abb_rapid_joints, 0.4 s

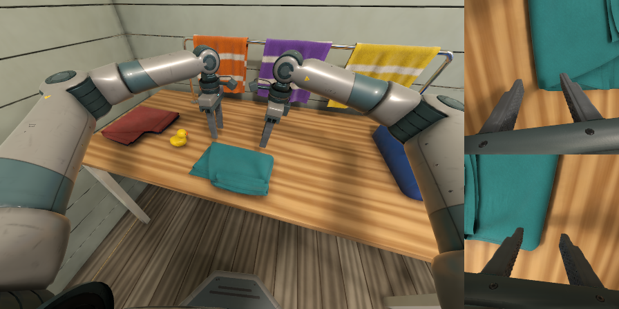R joints 92 27 -79 96 -86 95 -9, 620 -77 103, 2 10 -99, 98 -19 0, 60. L joints 96 27 -87 88 98 -93 -40, 658 114 103, -1 -7 -100, -98 19 0, 60. Torso joints 563. Base. Head 5 45. Camera 137 7 491, 70 6 -71, 9 -100 0
T_ROB_R: MoveAbsJ [91.7,26.6,-79.3,96.4,-86.4,95.3,-8.9], vmax, fine, tool0;
T_ROB_R: g_MoveTo 59.7;
T_ROB_L: MoveAbsJ [96.4,27.5,-86.9,87.6,97.8,-92.8,-40.2], vmax, fine, tool0;
T_ROB_L: g_MoveTo 60.2;
Set_torso [563.3];
Set_base [0.0,0.0,0.0];
Set_head [5.0,44.9];

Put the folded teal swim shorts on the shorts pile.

T_ROB_R: MoveAbsJ [88.7,27.3,-80.3,96.6,-85.0,95.3,-9.1], vmax, fine, tool0;
T_ROB_R: g_MoveTo 64.7;
T_ROB_L: MoveAbsJ [94.4,26.3,-89.1,85.8,99.0,-93.5,-41.3], vmax, fine, tool0;
T_ROB_L: g_MoveTo 64.2;
